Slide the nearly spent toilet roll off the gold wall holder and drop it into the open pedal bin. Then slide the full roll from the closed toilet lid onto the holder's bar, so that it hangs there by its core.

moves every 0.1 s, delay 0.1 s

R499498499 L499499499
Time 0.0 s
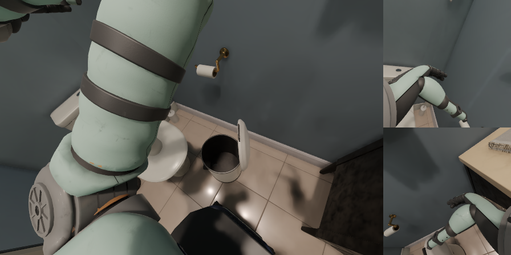C554 R571560272443534575580544541081t513490603i518589604m503590605e612558169 L440501330560538570575504434081t513510603i518411604m503411605e499499294

L498498500
L496496502501498501500
L492492506503494504500
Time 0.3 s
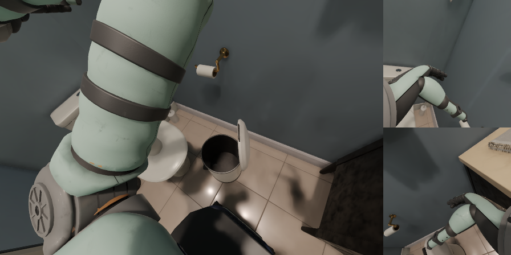C554 R571560272443534575580544541081t513490603i518589604m503590605e612558169 L440501330560538570575504434081t513510603i518411604m503411605e499499294

R499499500 L488486510505491507500e501525520
L486480513508489509500e497532527
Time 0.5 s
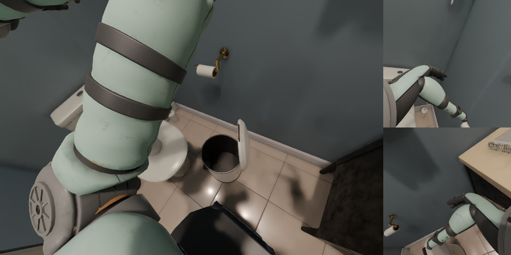C554 R571560272443534575580544541081t513490603i518589604m503590605e612558169 L438500331556538573577507437081t513510603i518411604m503411605e499501296

L486475516511487512500e493540530
L490469518513487516500e490548533
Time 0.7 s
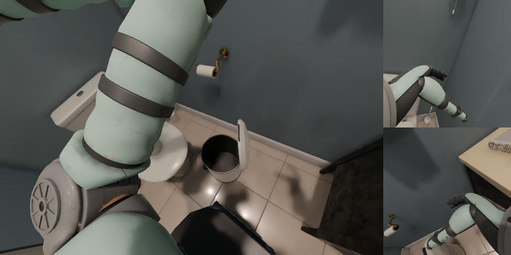C554 R571560272443534575580544541081t513490603i518589604m503590605e612558169 L435495334547538580581516444081t513510603i518411604m503411605e498507301

L499464520514489520500e484555534
L511463524516491524500e478563533
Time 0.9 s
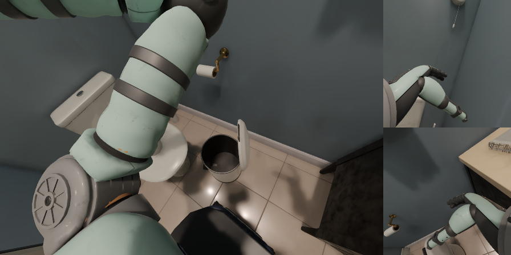C554 R571560272443534575580544541081t513490603i518589604m503590605e612558169 L432489339535535587584530454081t513510603i518411604m503411605e495516308

L526466528516496526500e470567530
L543474534514501529500e461569526
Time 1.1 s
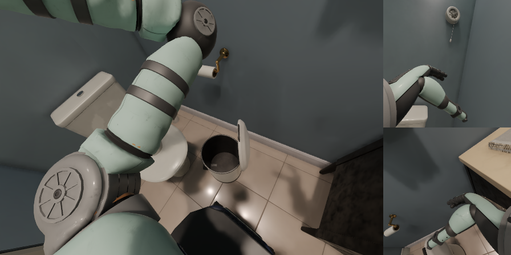C554 R571560272443534575580544541081t513490603i518589604m503590605e612558169 L434481344522531593579550465081t513510603i518411604m503410605e491528316

L558488539512507531500e453569520
L570509544507513531500e445568513
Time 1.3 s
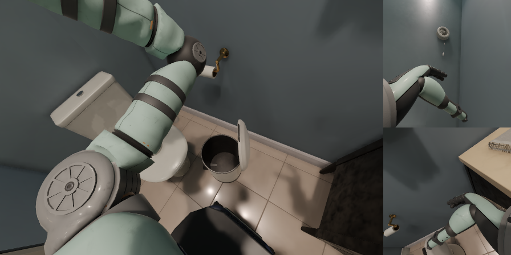C554 R571560272443534575580544541081t513490603i518589604m503590605e612558169 L443475351515526595566569471081t513510603i518411604m503410605e483542321

L576533547501517529500e439561505
L576556547495520528500e435553498
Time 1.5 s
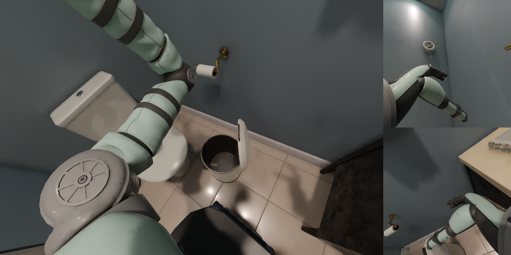C554 R571560272443534575580544541081t513490603i518589604m503590605e612558169 L459476361517525595545584470081t513510603i518411604m503410605e471556324

L572578544490522527500e432543493
L563595538485522526500e429528490
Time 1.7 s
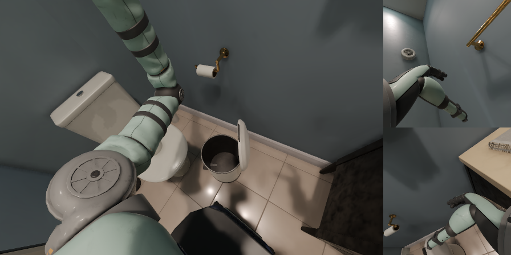C554 R571560272443534575580544541081t513490603i518589604m503590605e612558169 L476488372524532592522590462081t513510603i518411604m503410605e458567324

L551610532482520527500e428512488
L534619525481518527500e431497488
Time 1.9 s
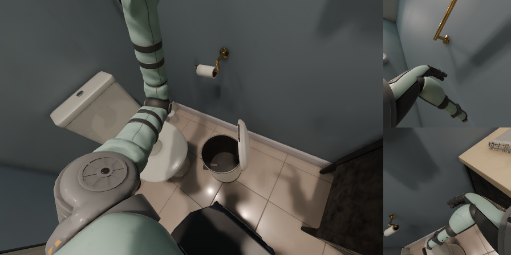C554 R571560272443534575580544541081t513490603i518589604m503590605e612558169 L491510380529547583497587452081t513510603i518411604m503410605e443574322

L513619518480514525500e439485489
L493607512481509522500e452478490
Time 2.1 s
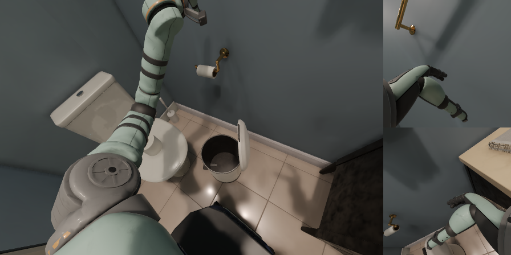C554 R571560272443534575580544541081t513490603i518589604m503590605e613558169 L499537386528564572473577442081t513510603i518411604m503410605e427574320

L480589507483506518500e463476491
L475568503486503513500e474479494
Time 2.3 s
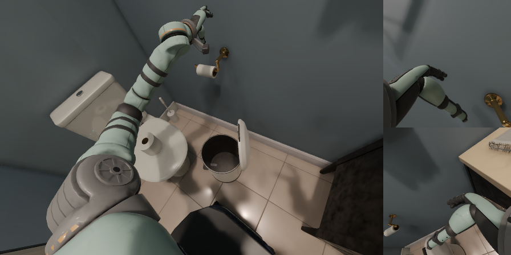C554 R571560272443534575580544541081t513490603i518589604m503590605e613558169 L498561389520577560457562435081t513510603i518411604m503410605e416569317

L477547501490501509500e484484496
L485527500494501506500e492490498
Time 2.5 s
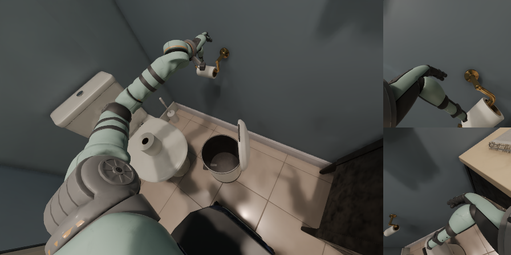C554 R571560272443534575580544541081t513490603i518589604m503590605e613558169 L493578389513585552450550430081t513510603i518411604m503410605e410565316

L493509499
hold
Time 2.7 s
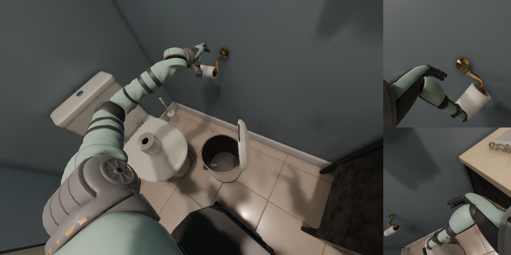C554 R571560272443534575580544541081t513490603i518589604m503590605e613558169 L489585390509588547447545428081t513510603i518411604m503410605e407562315

hold
hold
hold
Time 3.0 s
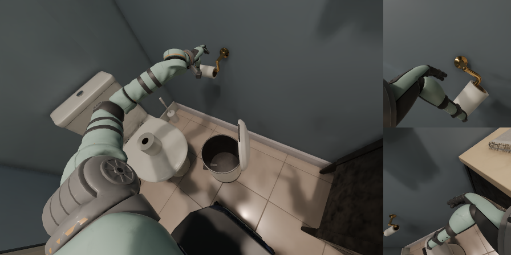C554 R571560272443534575580544541081t513490603i518589604m503590605e613558169 L488586390509588547446544428081t513510603i518411604m503410605e407562315

L499497498
L499496497
hold
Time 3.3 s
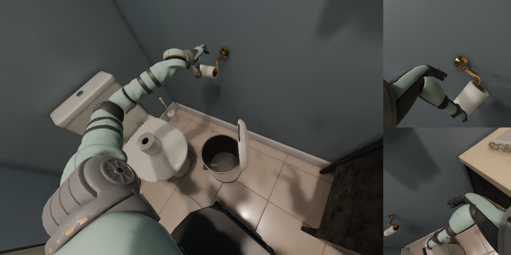C554 R571560272443534575580544541081t513490603i518589604m503590605e613558169 L488585389509588547446544428081t513510603i518411604m503410605e407562315

L500497499
hold
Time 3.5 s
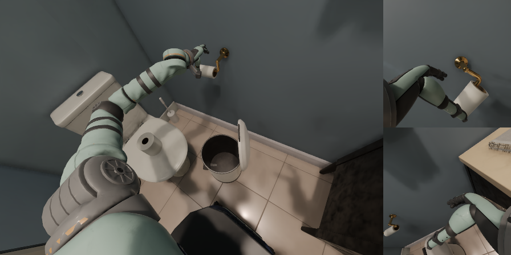C554 R571560272443534575580544541081t513490603i518589604m503590605e613558169 L488585389509588547446544428081t513510603i518411604m503410605e407561315

hold
L500508504t500498501i500502501m500502500
L500519510500499500500t500495501i500505501m500505500
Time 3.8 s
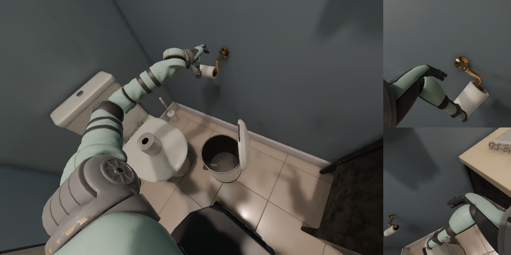C554 R571560272443534575580544541081t513490603i518589604m503590605e613558169 L488585389509588547446544428081t513510603i518411604m503410605e407561315

L500525513t500496501m500505500
L501526514t500494500i500505500m500505500
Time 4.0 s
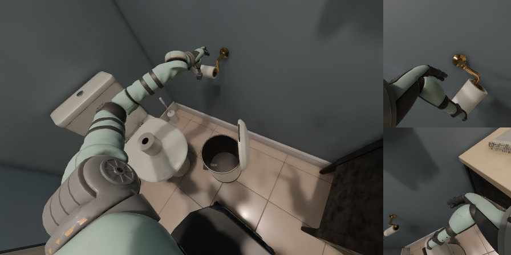C554 R571560272443534575580544541081t513490603i518589604m503590605e613558169 L488589392509588547447544427081t513508604i518414605m503413605e409564315

L501525513t500498500i500502500m500501500
L501522512t500494501i500503501m500501500
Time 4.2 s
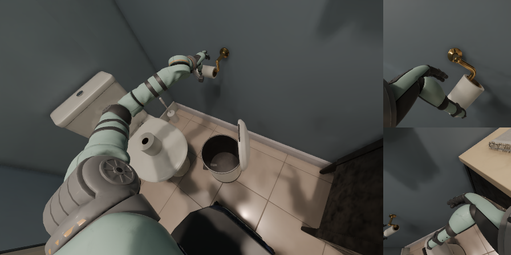C554 R571560272443534575580544541081t513490603i518589604m503590605e613558169 L489596395509588546447544427076t513505604i518417605m503416605e411568315

L501518509t500498500i500502500m500502500
L501513507t500496500i500504500m500505500
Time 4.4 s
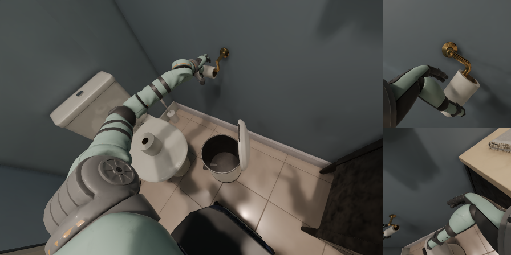C554 R571560272443534575580544541081t513490603i518589604m503590605e613558169 L489601398508588547447544427073t513503605i518418606m504416605e414571315

L501506503m500505500
Lt500497500i500504500m500505500
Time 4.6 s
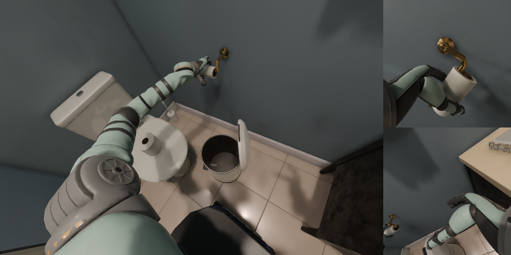C554 R571560272443534575580544541081t513490603i518589604m503590605e613558169 L489605400509588547447544427068t513500605i518421606m504419605e415573315

Lt500497500i500501500m500501500
Lt500492500i500504500m500502500
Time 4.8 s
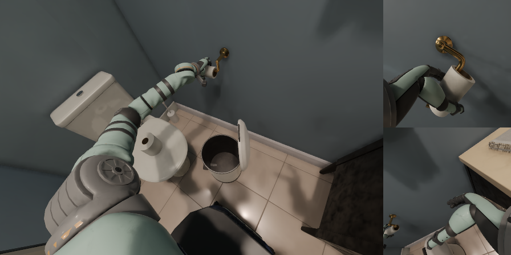C554 R571560272443534575580544541081t513490603i518589604m503590605e613558169 L489605400509588547447544427063t513498605i518423606m504422605e416574315

Lt500497500m500505500
Lt500496500i500504500
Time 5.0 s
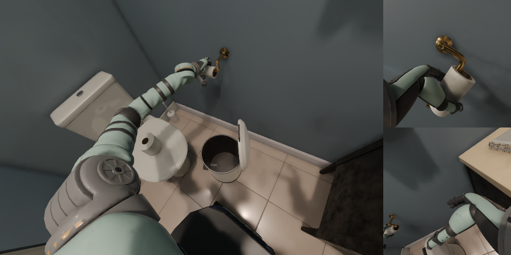C554 R571560272443534575580544541081t513490603i518589604m503590605e613558169 L489605400509588547447544427058t513494605i518425606m504423605e416574315

Lt500497500i500504500m500505500
Li500504500m500505500
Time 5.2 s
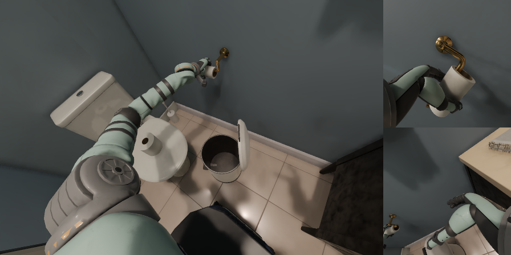C554 R571560272443534575580544541081t513490603i518589604m503590605e613558169 L489605400509588547447544427053t513493605i518427606m504427605e416574315

Lt499500500i500499500m500501500
Lt500495500i500502500m500501500
Lt500489500i500505500m500502500
Lt501486499i500508500m500504500
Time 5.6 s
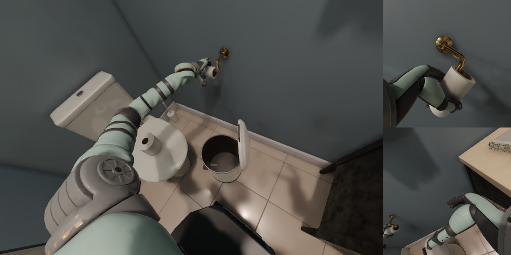C554 R571560272443534575580544541081t513490603i518589604m503590605e613558169 L489605400509588547447544427052t513492605i518428606m504428605e416574315

hold
Lt501487498i500509499m500507499
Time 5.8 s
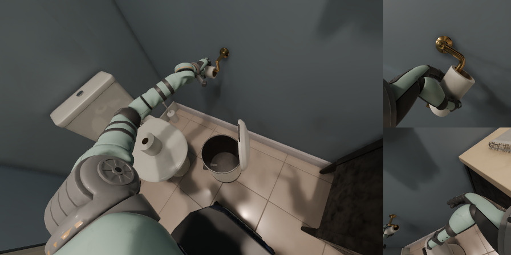C554 R571560272443534575580544541081t513490603i518589604m503590605e613558169 L489605400509588547447544427049t513490605i518429606m504428606e416574315

Li500510499m500507499
Lm500507499
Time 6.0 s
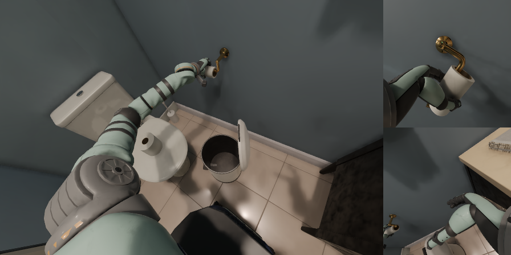C554 R571560272443534575580544541081t513490603i518589604m503590605e613558169 L489605400509588547447544427048t513489605i518430605m504429605e416574315

L499496499t500487498
L498490500
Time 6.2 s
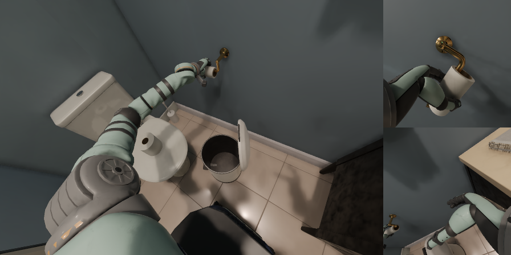C554 R571560272443534575580544541081t513490603i518589604m503590605e613558169 L489605400509588547447544427046t513489604i518431605m504430605e416574315

L495484502
L486486509
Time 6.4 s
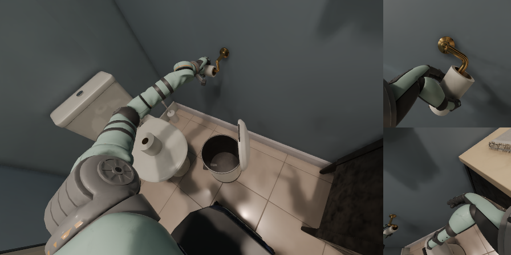C554 R571560272443534575580544541081t513490603i518589604m503590605e613558169 L489603401508588547447544427046t513489604i518431605m504430605e415573315

L475492517
L469497522
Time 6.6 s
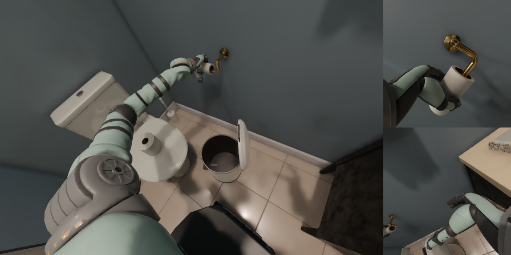C554 R571560272443534575580544541081t513490603i518589604m503590605e613558169 L485601404509588547447544427045t513488604i518431605m504430605e414570316

L467498523
L466498523500500500500
